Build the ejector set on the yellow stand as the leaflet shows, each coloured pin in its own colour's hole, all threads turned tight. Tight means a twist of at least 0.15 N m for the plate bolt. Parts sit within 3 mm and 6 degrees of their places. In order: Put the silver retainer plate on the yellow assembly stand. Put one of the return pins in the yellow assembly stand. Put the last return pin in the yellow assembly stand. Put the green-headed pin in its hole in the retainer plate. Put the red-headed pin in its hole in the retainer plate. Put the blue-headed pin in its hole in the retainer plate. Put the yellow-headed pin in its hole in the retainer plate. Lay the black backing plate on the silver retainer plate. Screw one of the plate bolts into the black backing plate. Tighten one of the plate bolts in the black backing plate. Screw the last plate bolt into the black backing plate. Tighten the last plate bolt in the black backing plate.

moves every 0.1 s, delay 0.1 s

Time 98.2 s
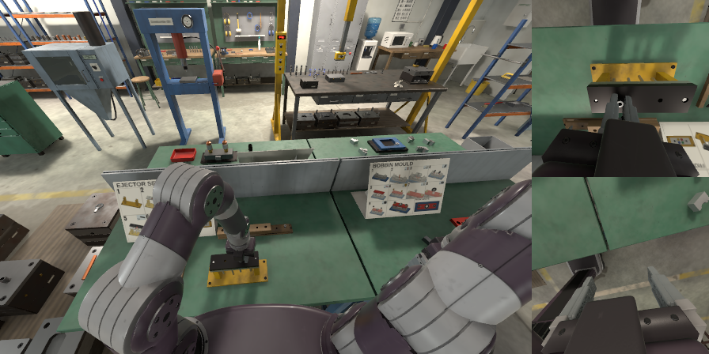C544 R623652305499600499600501502094e580547280 L479679326500600500401501512012e469557302

L498499500500500500510
L498499500500500500508
hold
L499500499
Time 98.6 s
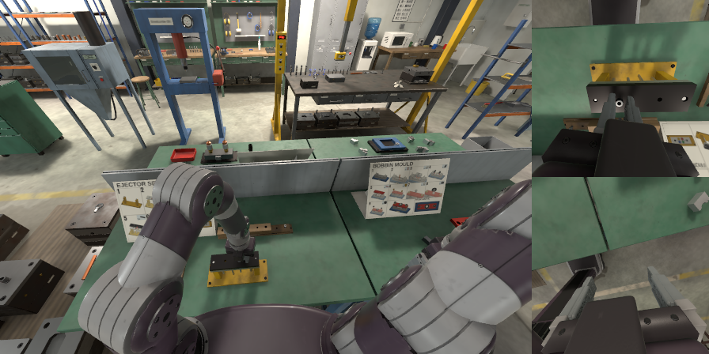C544 R623652305499600499600501502094e580547280 L479679326501600500401501512020e469557302

L499500499500495500500
L499499499500475500500
L499499499500454500500
L499499499500443500500
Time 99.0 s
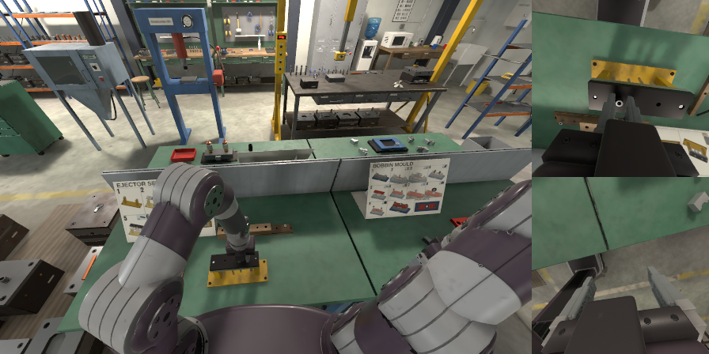C544 R623652305499600499600501502094e580547280 L479679326500600500401500488020e469557302

L499500499500440500500
L499499499500440500500
L499499499500440499500
L499499499500440499500
